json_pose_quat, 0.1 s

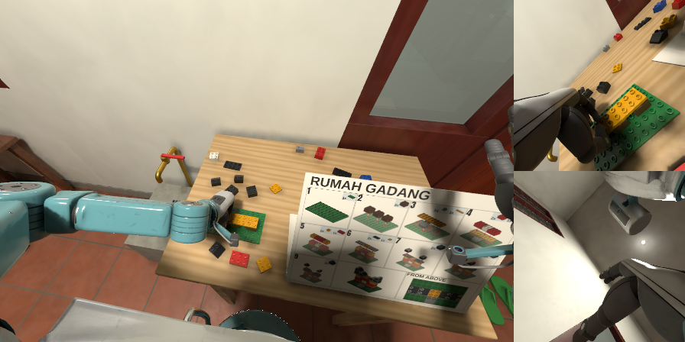R 375 -243 430, 90 21 38, -43 54 72, 96, tips 15 -12 123, 21 106 124, 4 106 125. L 403 142 29, 2 0 -100, -100 7 -2, 1, tips 17 -35 103, 19 -59 104, 6 -43 74. Base. Head 10 52. Camera 152 12 584, 61 10 -78, 17 -99 0
{"right": {"position": [0.375, -0.243, 0.430], "rotation": [0.703, 0.180, 0.526, 0.444], "gripper": 0.096, "thumb": [0.015, -0.012, 0.123], "index": [0.021, 0.106, 0.124], "middle": [0.004, 0.106, 0.125]}, "left": {"position": [0.403, 0.142, 0.029], "rotation": [0.005, -0.682, 0.732, -0.008], "gripper": 0.001, "thumb": [0.017, -0.035, 0.103], "index": [0.019, -0.059, 0.104], "middle": [0.006, -0.043, 0.074]}, "base": [0.000, 0.000, 0.000], "head": [0.166, 0.899]}

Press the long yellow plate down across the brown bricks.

{"right": {"position": [0.377, -0.242, 0.430], "rotation": [0.702, 0.180, 0.527, 0.444]}, "left": {"position": [0.400, 0.143, 0.015], "rotation": [0.003, -0.682, 0.732, 0.000], "gripper": 0.000, "thumb": [0.018, -0.037, 0.105], "index": [0.019, -0.059, 0.106], "middle": [0.006, -0.043, 0.071]}}
